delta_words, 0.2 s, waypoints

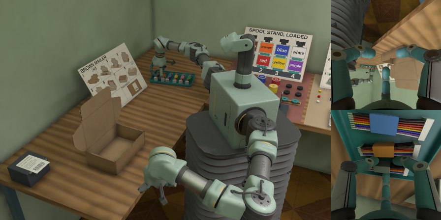R -57 995 1986, -9 98 18, -68 7 -73, 35, tips 0 -26 147, 22 13 146, -22 13 147. L -49 847 874, -14 82 56, -74 29 -61, 45, tips 0 31 133, 27 -15 132, -26 -15 133. Base. Camera 1817, -1 54 84, 100 1 0

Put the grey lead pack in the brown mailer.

R right 1 down 3 away 1 tipaway 0 close 9t500505500i497498500m504497500 L down 1 near 1 tipaway 0 open 1t500500499i501499501m499500499 B500500500
